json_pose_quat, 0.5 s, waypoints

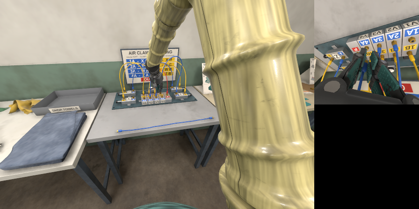R 831 -279 155, 35 -32 -88, 69 73 1, 12. Base. Head -18 34. Camera 134 -29 511, 78 -26 -57, -32 -95 0
{"arm": {"position": [0.831, -0.279, 0.155], "rotation": [0.230, 0.358, 0.900, -0.088], "gripper": 0.012}, "base": [0.000, 0.000, 0.000], "head": [-0.321, 0.601]}

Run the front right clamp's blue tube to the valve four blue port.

{"arm": {"position": [0.861, -0.308, 0.138], "rotation": [0.232, 0.345, 0.905, -0.086], "gripper": 0.000}}
